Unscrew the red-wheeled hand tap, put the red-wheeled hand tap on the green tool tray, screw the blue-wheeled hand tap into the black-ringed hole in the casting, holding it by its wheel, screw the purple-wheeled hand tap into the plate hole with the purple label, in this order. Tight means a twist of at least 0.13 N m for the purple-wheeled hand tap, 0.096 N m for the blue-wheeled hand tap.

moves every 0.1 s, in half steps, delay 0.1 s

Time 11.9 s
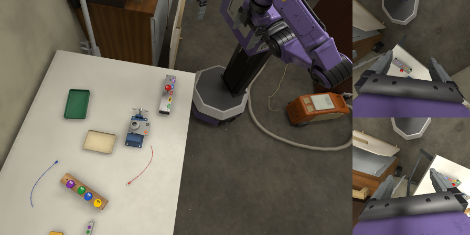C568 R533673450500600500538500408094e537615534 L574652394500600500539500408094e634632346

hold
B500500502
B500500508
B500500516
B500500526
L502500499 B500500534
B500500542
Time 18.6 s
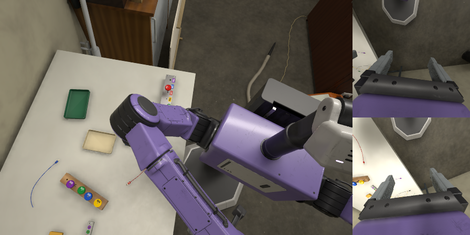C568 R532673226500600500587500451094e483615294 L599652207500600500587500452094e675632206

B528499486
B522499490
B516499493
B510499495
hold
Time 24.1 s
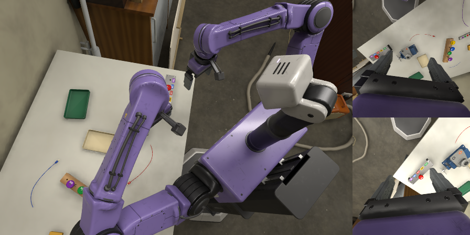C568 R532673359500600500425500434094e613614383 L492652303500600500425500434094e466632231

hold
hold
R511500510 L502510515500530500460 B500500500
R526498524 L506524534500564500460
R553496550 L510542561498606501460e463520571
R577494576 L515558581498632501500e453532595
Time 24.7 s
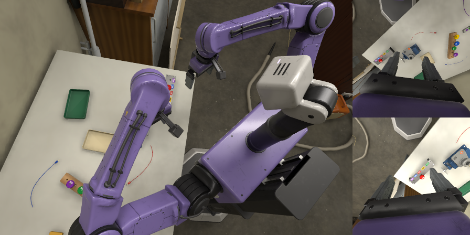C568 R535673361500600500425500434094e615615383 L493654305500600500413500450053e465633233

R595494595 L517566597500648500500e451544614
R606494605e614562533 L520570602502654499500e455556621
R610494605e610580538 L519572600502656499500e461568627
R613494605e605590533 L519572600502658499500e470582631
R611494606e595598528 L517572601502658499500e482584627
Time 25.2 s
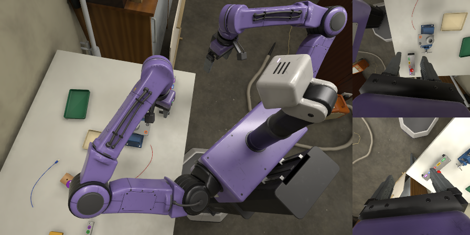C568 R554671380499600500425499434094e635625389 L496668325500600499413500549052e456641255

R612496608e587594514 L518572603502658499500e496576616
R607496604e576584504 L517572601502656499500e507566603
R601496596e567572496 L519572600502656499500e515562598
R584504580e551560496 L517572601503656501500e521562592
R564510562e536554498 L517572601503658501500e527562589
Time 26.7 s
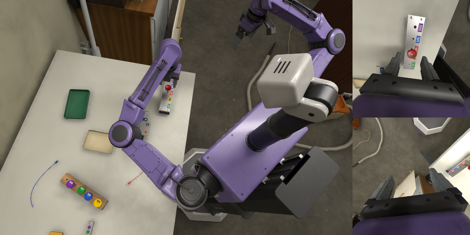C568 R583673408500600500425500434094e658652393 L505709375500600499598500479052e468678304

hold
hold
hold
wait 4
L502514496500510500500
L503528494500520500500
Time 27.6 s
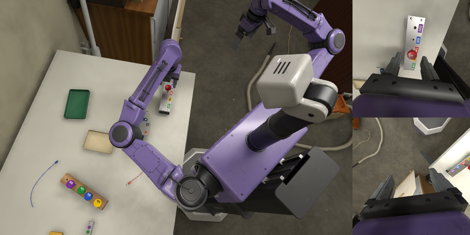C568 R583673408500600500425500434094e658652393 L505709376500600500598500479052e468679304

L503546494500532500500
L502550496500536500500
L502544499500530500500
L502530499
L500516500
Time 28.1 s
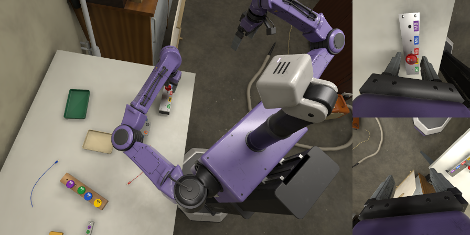C568 R583673408500600500425500434094e658652393 L506717375500600500591500459052e469686303

hold
hold
hold
L500500500500500500472
hold
hold
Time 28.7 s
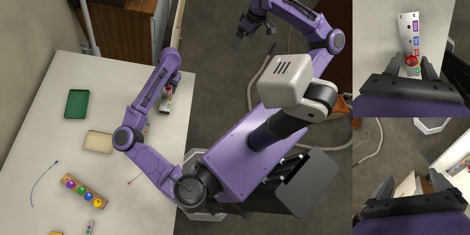C568 R583673408500600500425500434094e658652393 L506719375500600500591500458040e469688303

hold
hold
L500500500500500500493
L500500500500500500504
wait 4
L500498500500454500500e495488499
L500498500500406500500
L500496500500366500500e485458495
L500496500500354500500
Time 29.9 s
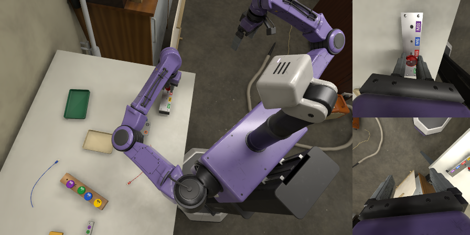C568 R583673408500600500425500434094e658652392 L506719375500600500597500476029e469686303

L499494498500350500500e488448495
L499494498500350500500
L499494498500350500500e491446496
L499494498500350500500
L499494498500350500500e496444498
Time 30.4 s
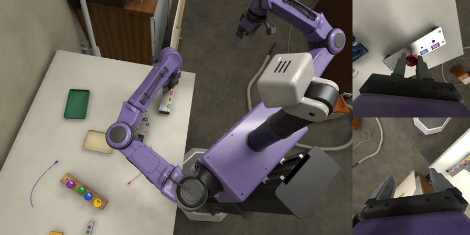C568 R583673408500600500425500434094e658652393 L506719375500600500570500571029e466676302

L499494498500350500500
L499494498500350500500e501446497
L499494498500350500500
L499494498498350501500e506448499
L499494498498350501500
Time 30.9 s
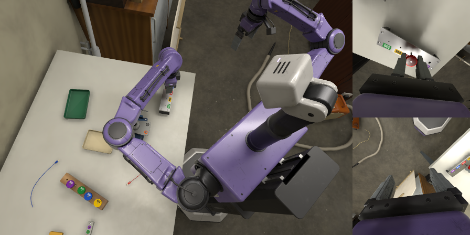C568 R583673408500600500425500434094e658652392 L506719375500600500472500596029e465665301

L499494498498350501500e511446498
L499494498500350500500
L499494498500350500500e515446498
L499494498500350500500
L499494498500352500500e521446500
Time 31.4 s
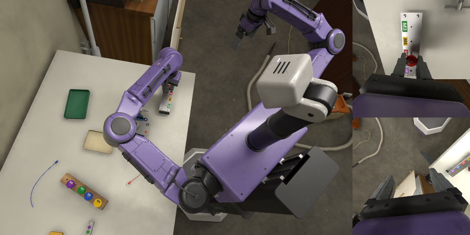C568 R583673408500600500425500434094e658652392 L506719375500600500403500523029e468654301

L499494498500352500500
L499494498500350500500e525446499
L499494498500350500500
L499494498500350500500e533446501
L499494498500350500500
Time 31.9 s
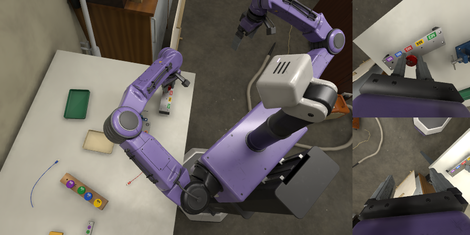C568 R583673408500600500425500434094e658652392 L506719375500600500431500427029e472643301

L499494498500350500500e540448502
L499494498498358501500
L499494498498398501500
L499494498499442503500
hold
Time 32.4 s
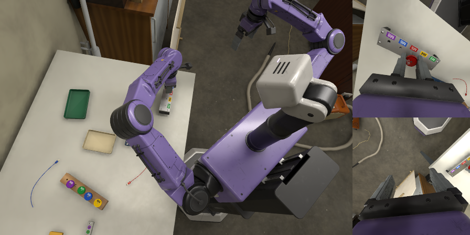C568 R583673408500600500425500434094e658652392 L506719375501600500524500403029e480632301

hold
L499494498500500500500
hold
L499494498500500500511
hold
hold
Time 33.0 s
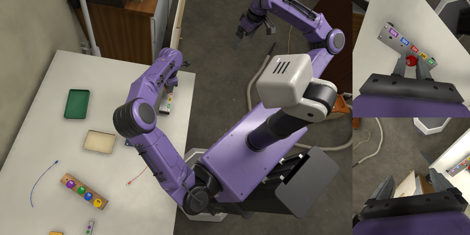C568 R583673408500600500425500434094e658652392 L506719375500600500533500406034e482631301

hold
L500502500500526500500e486514499
L500502500500570500500
L500502500500612500500e460544498
L500502500500638500500
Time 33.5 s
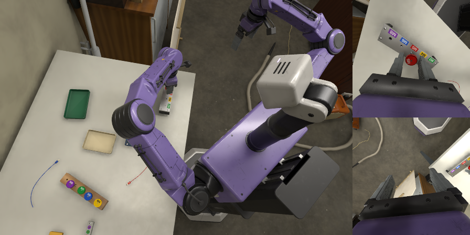C568 R583673408500600500425500434094e658652393 L506718375500600500521500402040e480632301

L500502500500646500500e458556499
L500500500500648500500
L500500500500648500500e464558498
L500500500500648500500
L500500500500648500500e472560500
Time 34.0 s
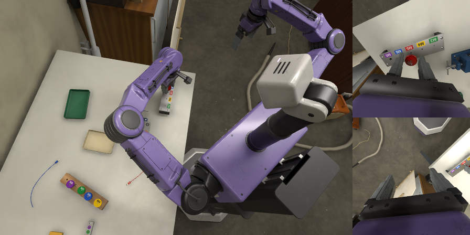C568 R583673408500600500425500434094e658652393 L506718375500600500429500429040e472643301

L500500500500648500500
L500502500500648500500e479558500
L500502500500648500500
L500502500500648500500e486558504
L500500500500648500500
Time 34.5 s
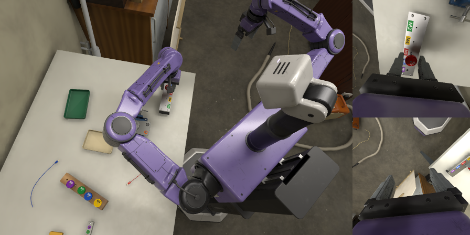C568 R583673408500600500425500434094e658652392 L506718375500600500403500525040e467654301

L499500498500648500500e490556503
L499500498501648502500
L500500500501648502500e495558503
L500500500501648502500
L500502500500648500500e500556504
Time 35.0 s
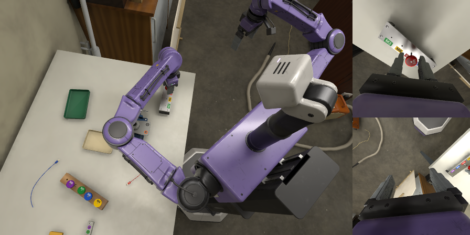C568 R583673408500600500425500434094e658652392 L506718375500600500473500596040e465665301

L500502500500648500500
L500502500500648500500e505554504
L500500500500648500500
L500500500500648500500e510556506
L500500500500648500500
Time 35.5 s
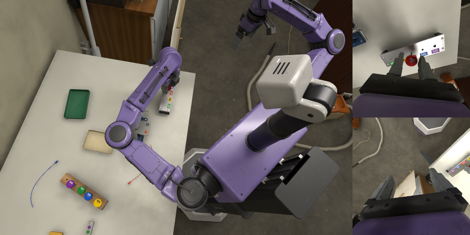C568 R583673408500600500425500434094e658652392 L506718375500600500570500572040e466675302

L500502500500648500500e515556505
L500502500500648500500
L500502500500648500500
L500500500501648502500
L500500500500624500500
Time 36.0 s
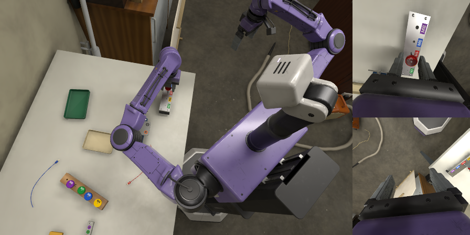C568 R583673408500600500425500434094e658652393 L506719375500600500597500476040e469685303

L500500500500578500500
L500500500500536500484
hold
hold
hold
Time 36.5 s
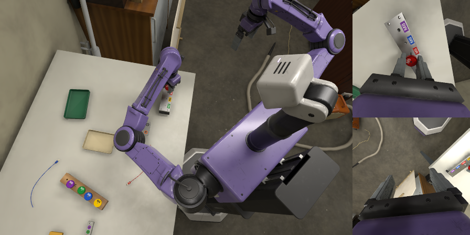C568 R583673408500600500425500434094e658652393 L506719375500600500569500428029e470689304

L500500500500474500493
L499498498500430500504
L499498498500388500500e482460492
L499496498500364500500
L500496500500354500500e486450496
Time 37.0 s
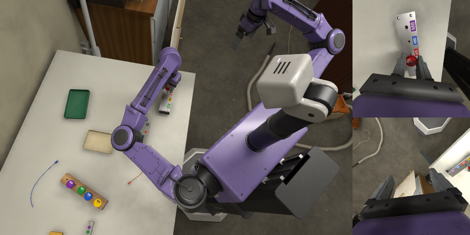C568 R583673408500600500425500434094e658652393 L506719375500600500591500460029e469686303

L500494500500352500500
L500494500500350500500e489442497
L499494498500352500500e491442496
L499494498498352501500e494448497
L499494498500352500500
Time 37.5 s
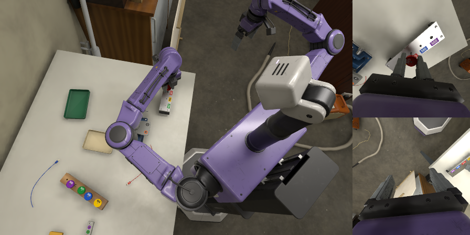C568 R583673408500600500425500434094e658652392 L506719375500600500581500558029e466675302

L499494498500352500500e499446498
L499494498500350500500
L499494498498350501500e503446498
L499494498498352501500
L499494498498352501500e509448499
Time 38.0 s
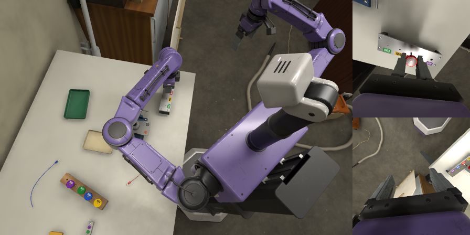C568 R583673408500600500425500434094e658652393 L506718375500600500490500599029e465665301

L499494498500352500500
L499494498500352500500e512446497
L499494498500352500500
L499494498500352500500e519444501
L499494498500352500500
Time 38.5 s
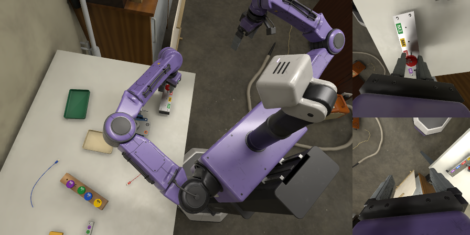C568 R583673408500600500425500434094e658652392 L506718375500600500409500542029e467654301

L499494498500352500500e523446500
L499494498500350500500
L499494498500350500500e531446501
L499494498500352500500
L499494498500352500500e536448502
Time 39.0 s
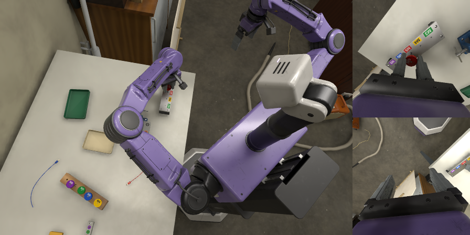C568 R583673408500600500425500434094e658652392 L506718375500600500419500442029e472643301

L499494498500352500500
L499494498500352500500e543450503
L499494498500352500500
L499494498500376500500e541460504
L499494498500420500500
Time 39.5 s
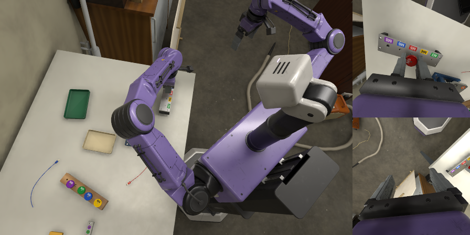C568 R583673408500600500425500434094e658652392 L506718375500600500508500400029e480632301

hold
hold
hold
hold
L499496498498502501511
hold
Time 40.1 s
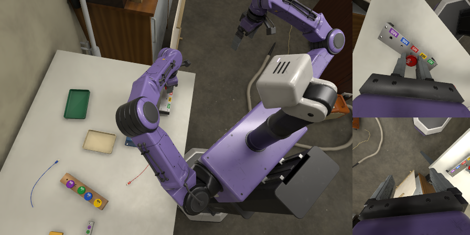C568 R583673408500600500425500434094e658652392 L506718375500600500533500406029e484629301

hold
L500500500500500500500
L500500500500508500500
L500500500500546500500
L502500499500592500500e466530497
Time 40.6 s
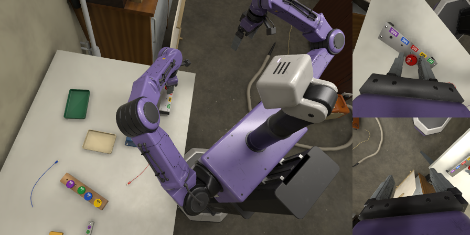C568 R583673408500600500425500434094e658652393 L506718375500600500532500405040e484629301

L502502499500628500500
L500502500500642500500e451552496
R500500500 L498502501500646500500
L500500500500648500500e459556496
L500500500500648500500
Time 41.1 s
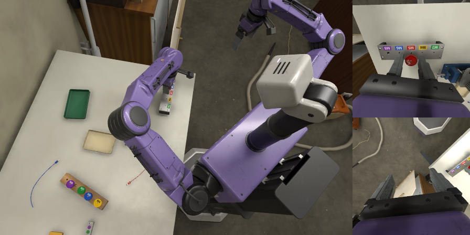C568 R583673408500600500425500434094e658652393 L506718375500600500455500411040e477637301

L500500500500648500500e464558498
L497500499500648500500
L497500499500648500500e472558500
L500502500500648500500
L500502500500648500500e480558502
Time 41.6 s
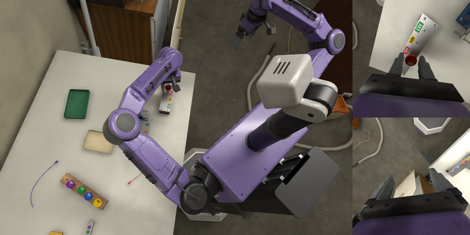C568 R583673408500600500425500434094e658652392 L506718375500600500400500494040e470648301

L500502500500648500500
L500500500500648500500e485558502
L500500500500648500500
L500500500500648500500e492554502
L500502500500648500500
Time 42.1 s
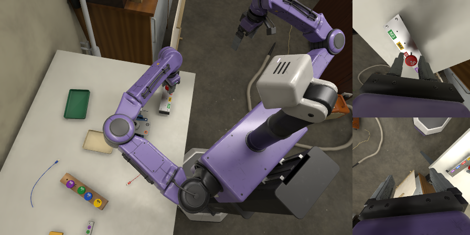C568 R583673408500600500425500434094e658652392 L506718375500600500445500583040e466659301

L500502500500648500500e495558503
L500500500500648500500
L500500500500648500500e499558503
L500502500501648502500
L500502500502648499500e504556502
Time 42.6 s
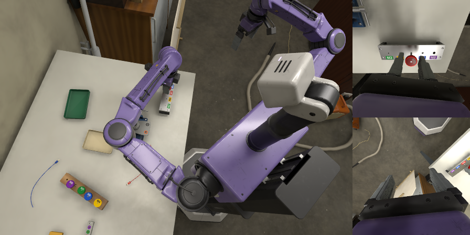C568 R583673408500600500425500434094e658652393 L506718375500600499544500590040e466669302

L500500500500648500500
L499500498500648500500e509556504
L502500499500648500500
L502500499500648500500e515556505
L500502500500648500500
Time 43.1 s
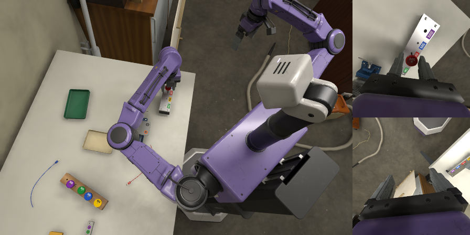C568 R583673408500600500425500434094e658652392 L506718375500600500600500507040e467680303

L500502500500640500500e516550504
L500502500500602500500
L500500500500556500484
hold
hold
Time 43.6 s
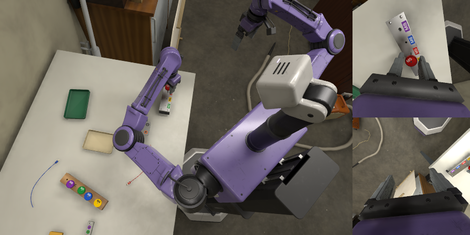C568 R583673408500600500425500434094e658652392 L506718375500600500571500430038e470688304

hold
L500500500500492500500
L500500500500454500493
L500498500500410500504e488470495
L500498500500374500500
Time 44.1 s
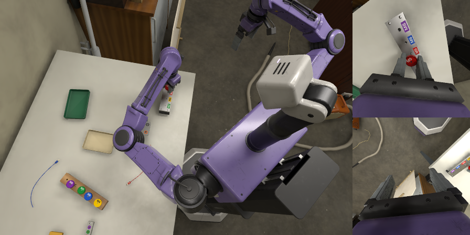C568 R583673408500600500425500434094e658652392 L506718375500600500574500432029e469688303

L500496500500358500500e486452496
L500496500500352500500
L500494500500352500500e488446495
L500494500500352500500
L500494500500352500500e494446497
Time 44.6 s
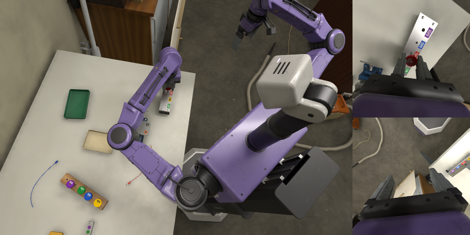C568 R583673408500600500425500434094e658652393 L506718375500600500598500521029e466678302

L499494498500350500500
L499494498500350500500e497444495
L499494498500352500500e501444497
L499494498498352501500e503446498
L499494498500352500500
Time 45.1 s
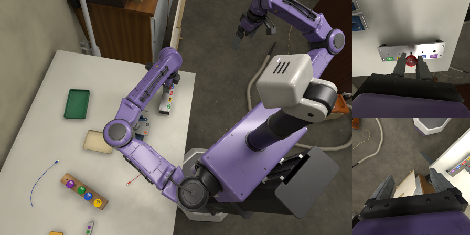C568 R583673408500600500425500434094e658652392 L506718375500600500531500595029e465668301

L499494498500352500500e506448499
L499494498500352500500
L499494498498352501500e512450500
L499494498498352501500
L499494498500352500500e518444499
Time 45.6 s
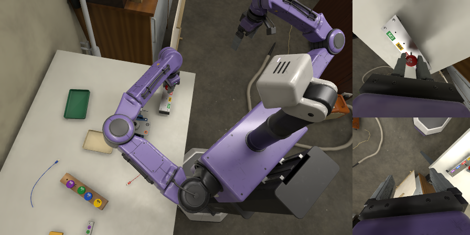C568 R583673408500600500425500434094e658652392 L506718375500600500434500575029e467657301

L499494498500352500500
L499494498500352500500e522444499
L499494498500350500500
L499494498500350500500e528446500
L499494498500352500500
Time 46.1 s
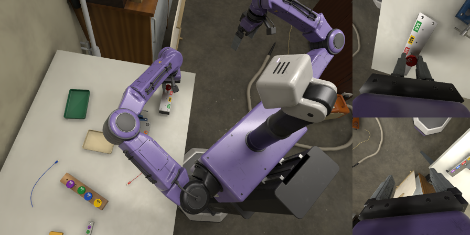C568 R583673408500600500425500434094e658652392 L506718375500600500402500481029e471646301

L499494498500352500500e533448501
L499494498500352500500
L499494498500352500500e540450502
L499494498500352500500
L499494498498358501500e548454502
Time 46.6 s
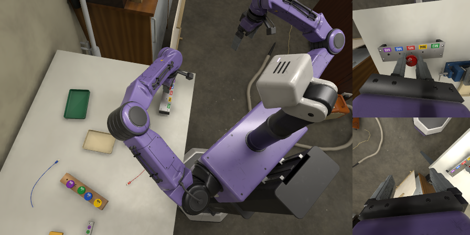C568 R583673408500600500425500434094e658652392 L506718375500600500468500405029e478635301

L499494498499398503500
L499494498499442503500
hold
hold
hold
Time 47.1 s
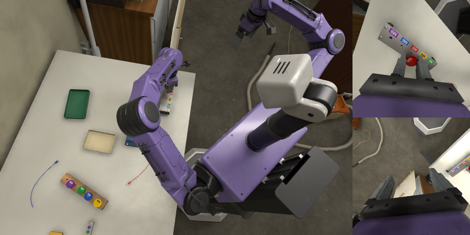C568 R583673408500600500425500434094e658652392 L506718375500600500533500406029e484629301

hold
L500496500500502500511
hold
hold
L499500498500500500500
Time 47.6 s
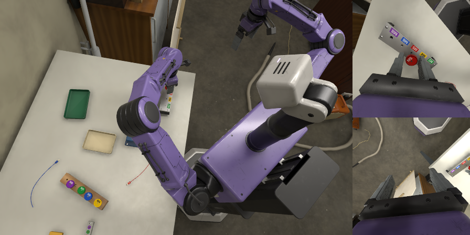C568 R583673408500600500425500434094e658652392 L506717375500600500533500405040e484629301

L500502500500524500500
L500500500500568500500e473524497
L502500499500612500500
L499500498500638500500e451548496
L499502498500646500500
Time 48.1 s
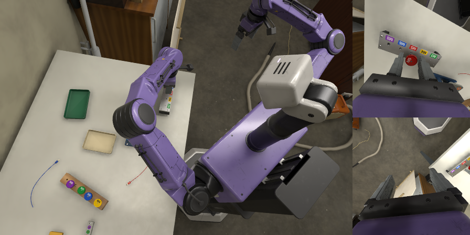C568 R583673408500600500425500434094e658652392 L506717375500600500494500400040e481631301

L499502498500648500500e455556499
L500500500500648500500
L500500500500648500500e462558499
L498500501500648500500
L500502500500648500500e470560501
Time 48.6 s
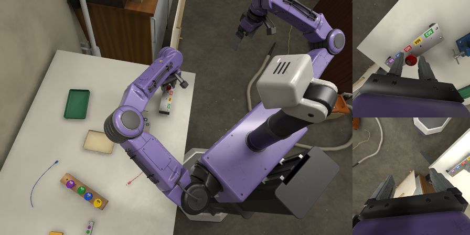C568 R583673408500600500425500434094e658652392 L506718375500600500411500454040e473642301

L500502500500648500500
L500502500500648500500e478560501
L500500500500648500500
L500500500500648500500e485556502
L500500500501648502500
